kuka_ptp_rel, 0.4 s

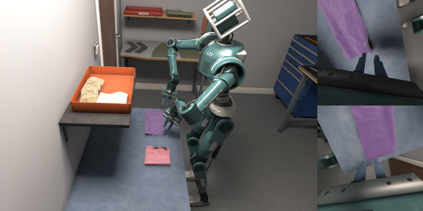R joints 74 40 -125 121 -148 57 17, 336 -132 72, 28 12 -95, 96 -4 27, 24. L joints 63 45 -112 122 -149 63 152, 332 139 72, 28 -10 -95, -78 56 -29, 24. Torso joints 491. Base. Camera 463 1308 1028, -5 -83 -56, -100 2 6

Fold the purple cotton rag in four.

R: PTP_REL {A1 1.66, A2 -0.23, A3 -0.97, A4 -0.13, A5 1.45, A6 -1.26, A7 -3.94}
L: PTP_REL {A1 2.34, A2 0.60, A3 -1.15, A4 0.64, A5 2.57, A6 -0.77, A7 -6.24}
